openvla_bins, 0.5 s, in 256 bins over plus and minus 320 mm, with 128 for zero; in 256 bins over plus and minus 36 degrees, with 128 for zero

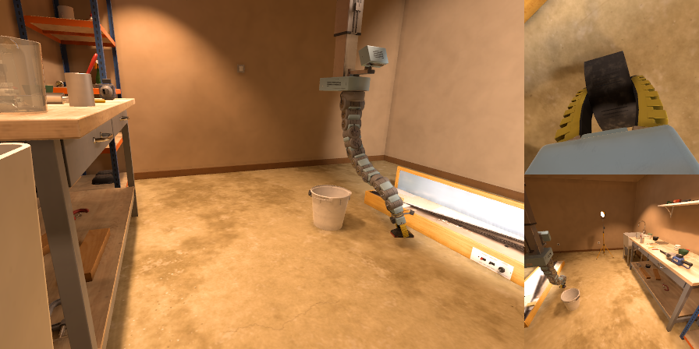R 892 373 1801, 38 89 25, -2 27 -96, 61. Base. Camera 929, 2 -96 -27

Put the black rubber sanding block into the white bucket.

128 109 123 128 128 128 145 128 128 128
